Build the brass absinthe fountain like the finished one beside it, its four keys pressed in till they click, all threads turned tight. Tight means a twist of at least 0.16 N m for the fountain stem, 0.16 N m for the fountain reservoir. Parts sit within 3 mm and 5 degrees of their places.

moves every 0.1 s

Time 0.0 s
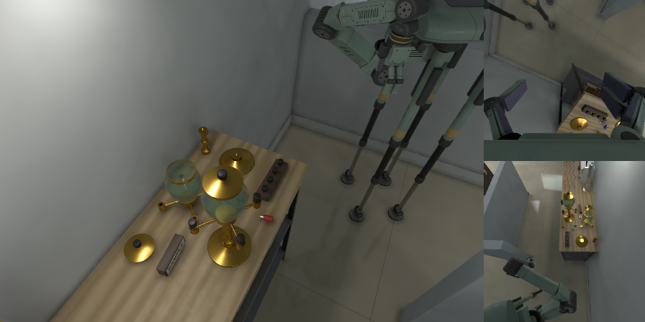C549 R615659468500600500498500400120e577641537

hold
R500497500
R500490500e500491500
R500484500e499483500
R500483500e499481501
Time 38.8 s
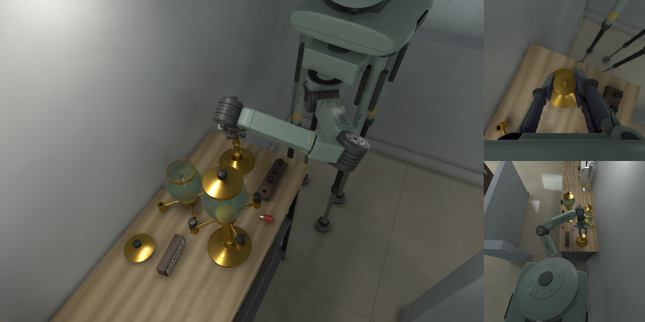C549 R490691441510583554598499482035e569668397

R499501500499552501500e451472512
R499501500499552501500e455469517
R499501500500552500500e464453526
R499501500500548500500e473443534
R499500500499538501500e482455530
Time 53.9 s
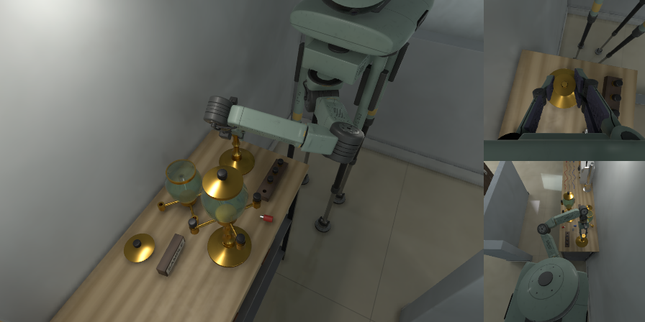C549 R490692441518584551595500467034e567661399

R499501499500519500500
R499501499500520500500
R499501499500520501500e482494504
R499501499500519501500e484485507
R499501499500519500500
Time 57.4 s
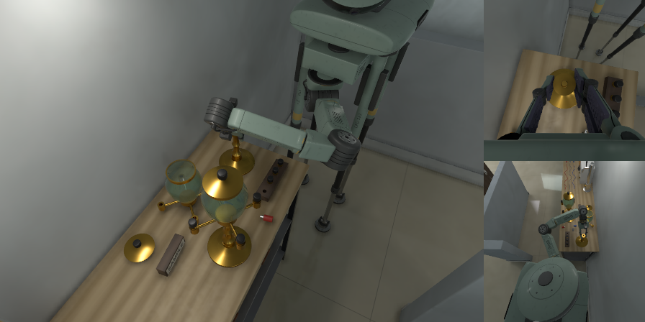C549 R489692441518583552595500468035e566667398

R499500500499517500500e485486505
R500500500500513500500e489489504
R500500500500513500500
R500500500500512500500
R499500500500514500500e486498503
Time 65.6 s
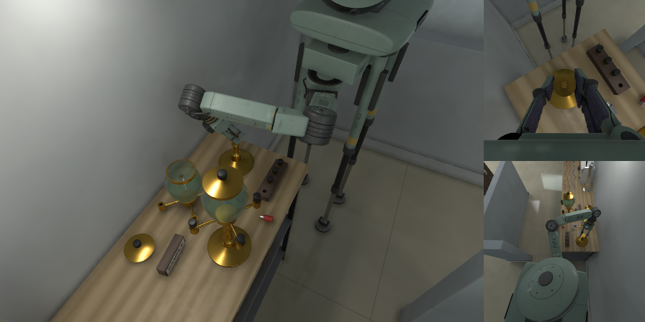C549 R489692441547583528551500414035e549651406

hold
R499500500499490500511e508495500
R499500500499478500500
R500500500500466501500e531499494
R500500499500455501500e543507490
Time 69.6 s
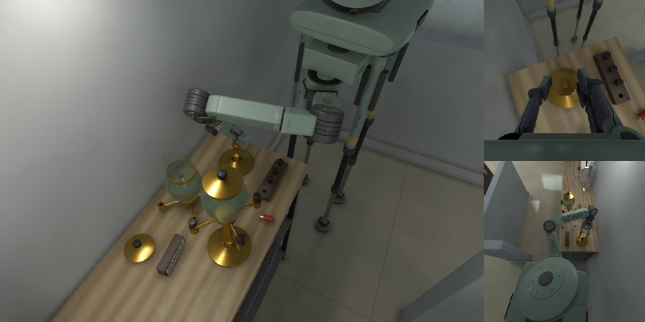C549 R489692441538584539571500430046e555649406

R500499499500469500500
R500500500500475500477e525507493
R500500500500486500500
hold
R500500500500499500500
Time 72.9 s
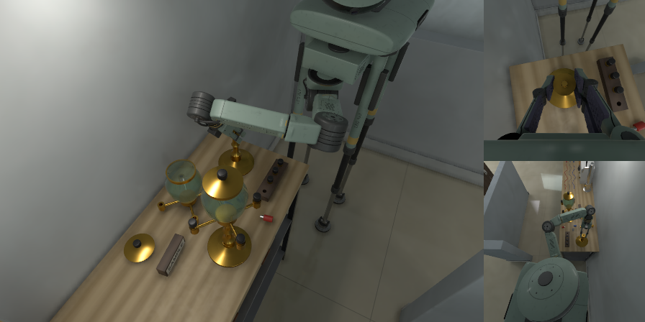C549 R489692440536584541575500434035e555654403

R500501500500509500500
hold
hold
R500501500500501500511
R500500500
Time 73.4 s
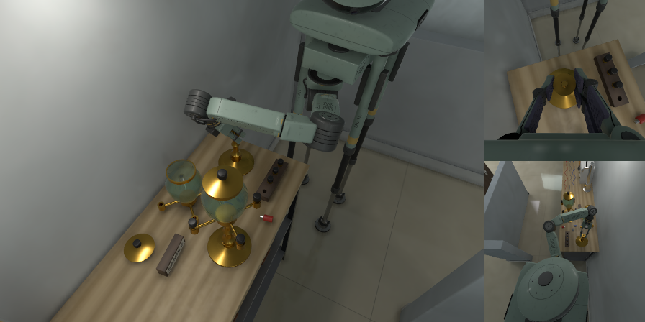C549 R489692440539584538571499429035e553654403

hold
hold
hold
hold
hold
R500491500
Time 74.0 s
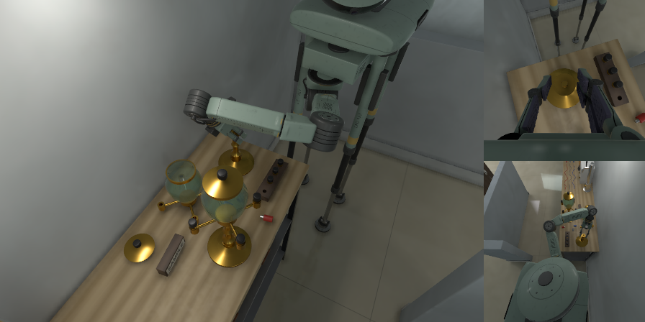C549 R489692440539584538570499429046e553654403

R499481500
R498477498500497501500
R495479495500492501540
R490484488499484500540e506489504
R484491483499476500540e509490503
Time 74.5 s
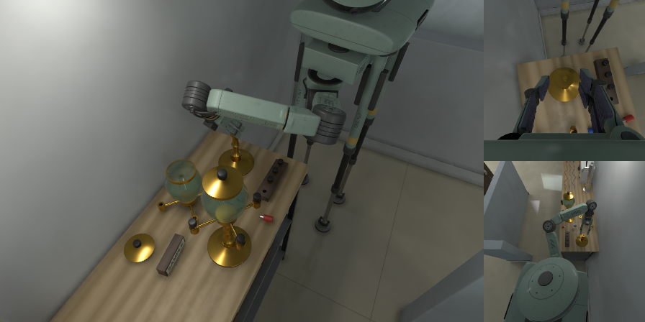C549 R486682438533584542579500438053e554649405

R480495479498469501540
R477496475498464501540e513504496
R476496473498462501540e513506495
R476496473498462501540e512509494
R477495474498463500533e511507495
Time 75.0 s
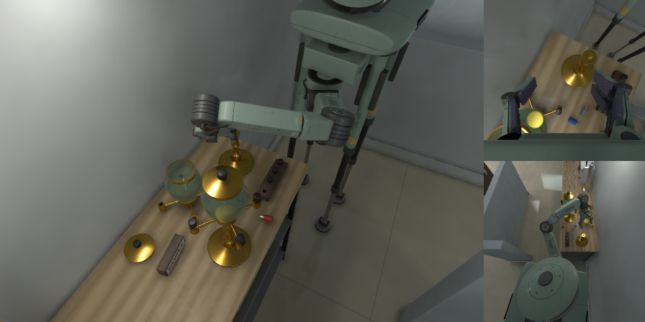C549 R474679425501586551600499499096e560650404

R476495473498462500500e510504497
R476495472497462500500e508505497
R476494472497462500500e505509496
R476494473498463500500e501508496
R475494472498461499500e499503499
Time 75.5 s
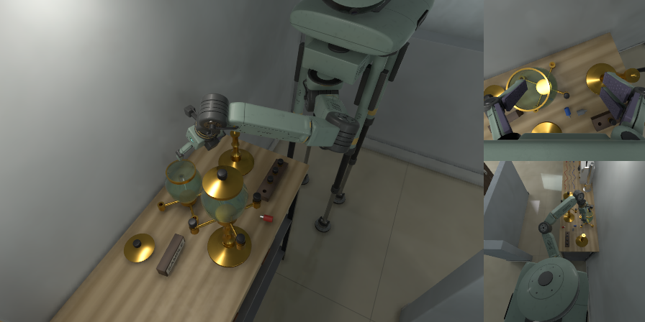C549 R461676409470588536576499565120e563654402

R476495472498462499500e495501500
R477496473498463499500e491502500
R480500477499468499500e492502500
R485504482499475499500e493498501
R490508489499484499500
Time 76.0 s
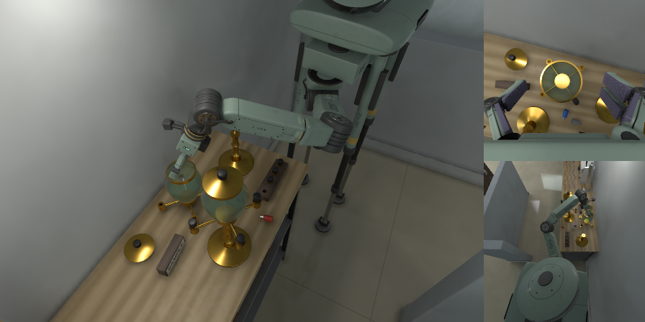C549 R449675395457590510520499598120e559654402

R495509495499492500500
R499506498
hold
R500500500
hold
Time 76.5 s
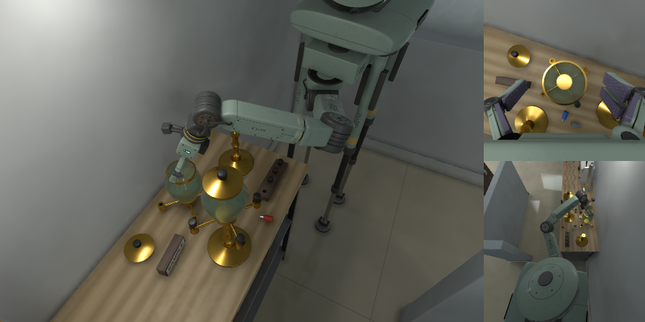C549 R449678394456590507516500599120e559654402

hold
hold
R499506500
R499512501500501499500
R499516501
R500518501500500500462
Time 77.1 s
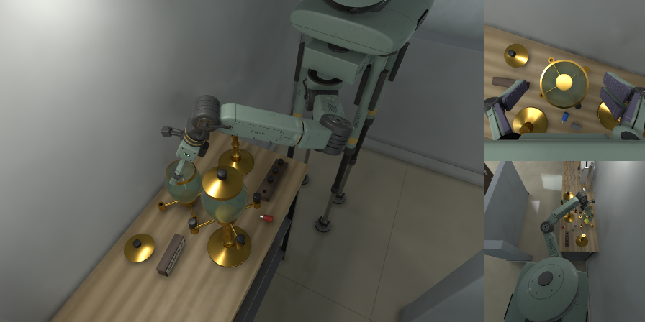C549 R448682395457590508517500599120e559656402

R500515500500500500500
R500509500
hold
hold
hold
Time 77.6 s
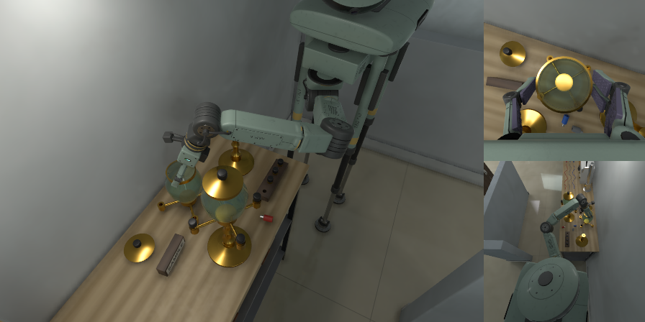C549 R448686395457590508517500599091e560658401

hold
R500492500
R501482501
R503466505
R506452510e494487506
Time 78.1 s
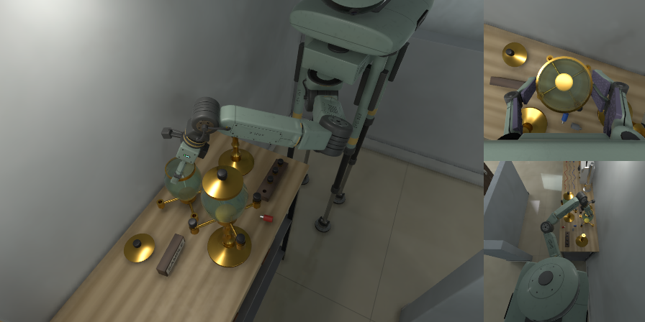C549 R448682395458590508517499599091e559655402

R510445514499499501500e495487506
R513444517499497501500e495488506
R515445522500495501500e498483508
R517447526500492500500e503477512
R521452529500486500500e505479511
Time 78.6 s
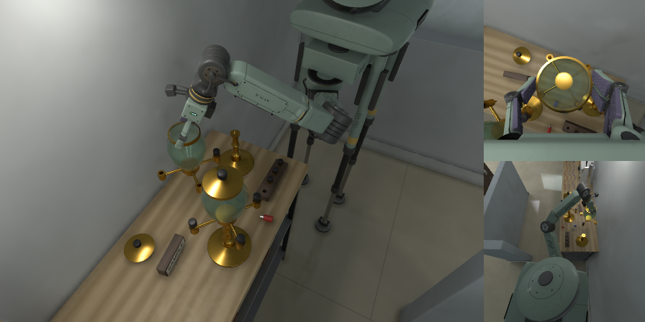C549 R456652405457590504509500600091e557646406

R524455533500481500500
R526464535500478500500e512477512
R529470538500474500500e511479512
R532477540500472500500e512480513
R534484539500472500500e506487510
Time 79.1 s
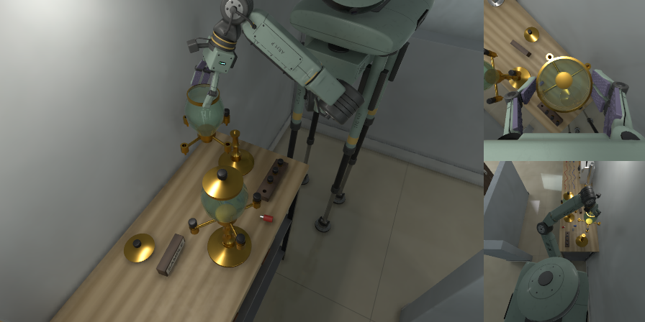C549 R470634425459590485465500594091e563634413

R534495534500476500500e504495504
R533504529500480500500e507498501
R529511521500486500500
R523514515500492499500
R515512508501496499500
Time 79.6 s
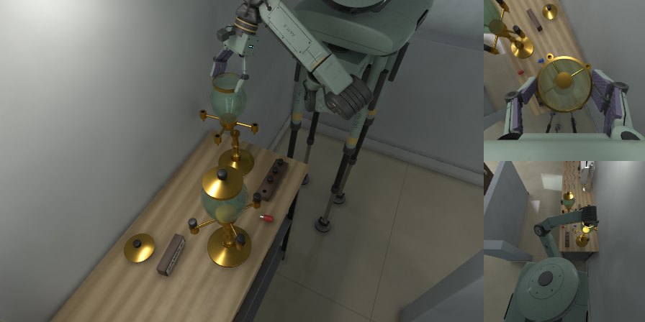C549 R487637439466590472436500577090e569633414

R509508504501498500500
R504503501
hold
R501498500
hold
hold
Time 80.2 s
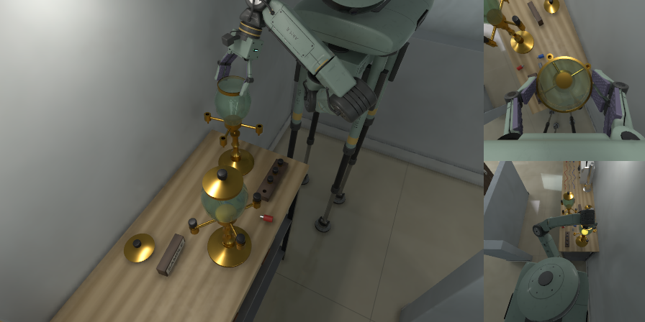C549 R489640440467590472435500576090e570634413

hold
hold
R500500501500500499500
R500502501501500498500
R501502501502500498500
R501500501502500499500
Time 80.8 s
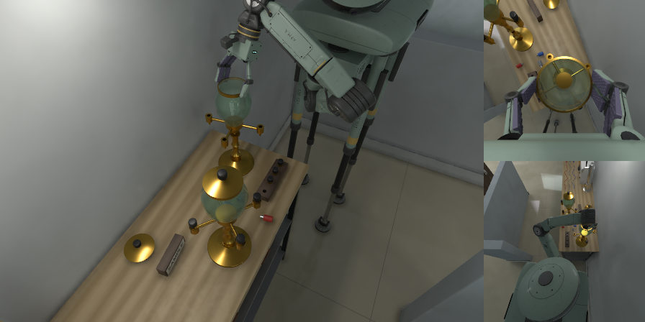C549 R489642440469592474435500576090e570635413

hold
hold
hold
R501498501
R501499501
R501500500
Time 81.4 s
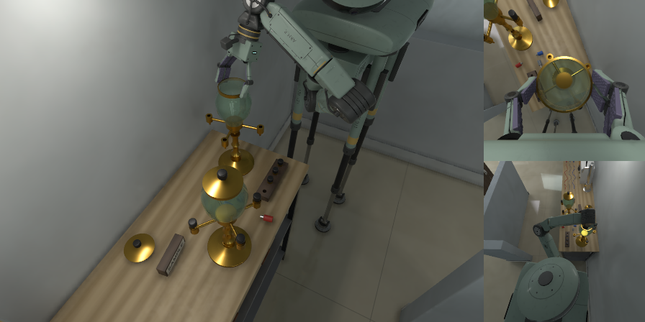C549 R489642441469592474435500576090e570635413

R501501500
R501501501
R501501501
R501502500
R501502500
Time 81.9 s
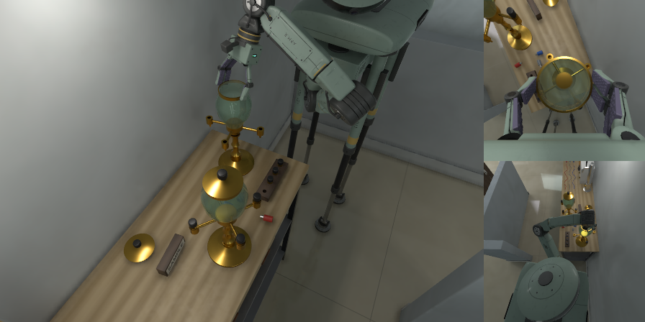C549 R489645440469592474435500576090e570636412

R501501501500500499500
R501500501
R501501501
R501497501500500500500
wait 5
R501498501500510500500
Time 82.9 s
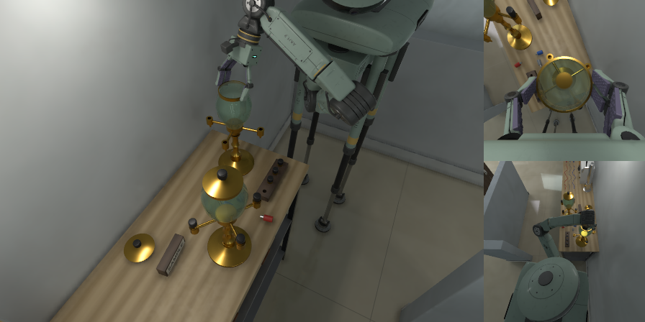C549 R489645440469592475436500577090e571636412

R500498501500521500500
R500498501500534500500e500523485
R500498501500544500500e503524486
R500499501500548500500e504523488
R500499501500550500500e502518491
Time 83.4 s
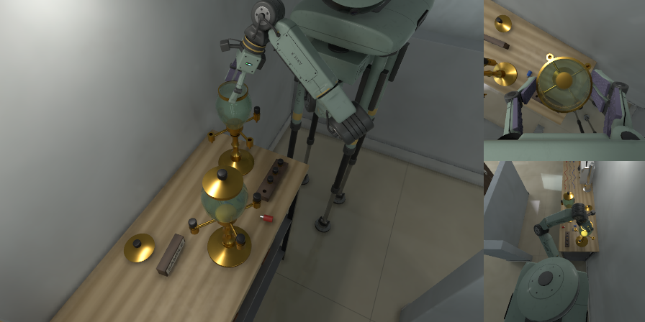C549 R489645440460592502506500600090e571648405

R500499501500551500500e497514493
R500499501501552500500e493509496
R500499501501552500500e490503499
R500499501501552500500e482500501
R500499501501550500500e477497503
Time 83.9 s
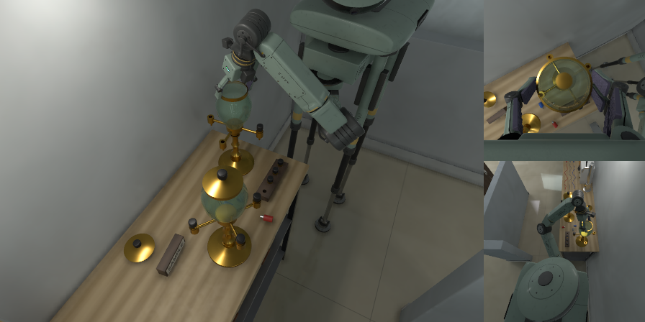C549 R489645441481592535587500549090e565652403

R500499500500545500500e484486508
R500498500500536500500e497475513
R500498500500526500500e504472515
R500498500500513500500e506481511
hold
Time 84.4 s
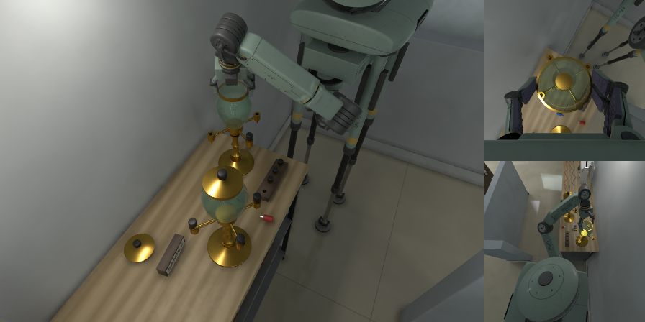C549 R489645441499591540600500501090e562642408

hold
R500501500500491500514
R500501500501481500500
R500500500502469500500e527500499
R500500499502460501500e530506496
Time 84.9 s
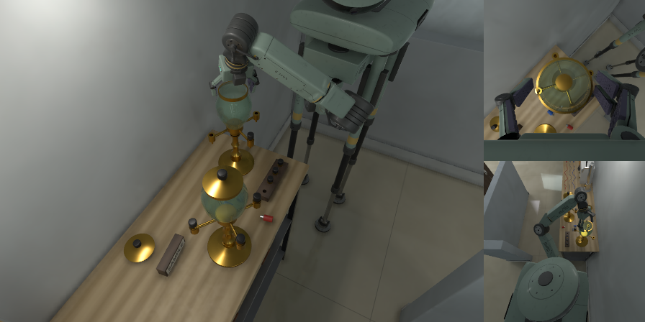C549 R489645441485591539593500536105e570641408

R500501499502454501500e533506498
R500500499501452501500e531504500
R501500499501451501500e524502501
R501500500501452500500e516499503
R500500500500451500500e504497503
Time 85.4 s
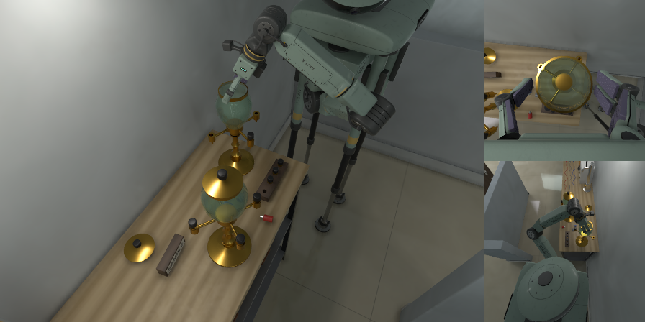C549 R489645440458590513529500596105e584643409

R499499500500451500500e496493504
R500499500500450500500e495483510
R500500500500451500500e491477514
R500500501500453500500e483478513
R500500500500456500500e470487506
